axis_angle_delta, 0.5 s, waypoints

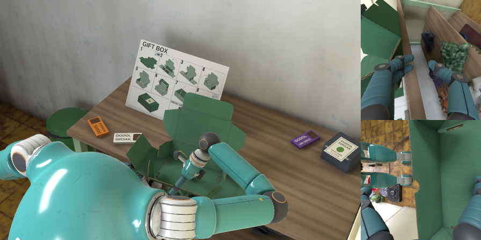R 367 -57 797, -34 34 -88, 94 8 -34, 126, tips 0 -101 126, 12 102 129, -12 105 127. L 395 135 730, 49 -82 -31, -15 27 -95, 29, tips 0 24 145, 12 -22 147, -12 -23 147. Base. Camera -532 -623 2032, 65 40 -65, 52 -85 0

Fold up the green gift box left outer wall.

right position: 0.0 0.0 -0.2; rotation: 0.15 0.96 0.23 0.8; thumb: 0.0 0.4 0.4; index: 0.0 -0.4 0.3; middle: 0.0 -0.8 0.6
left position: -0.1 -0.4 0.1; rotation: 0.46 0.29 -0.84 0.1; gripper: 2.9; thumb: 0.0 0.0 0.0; index: 0.0 -0.3 0.0; middle: 0.0 0.0 0.0
base: -0.1 0.0 0.0
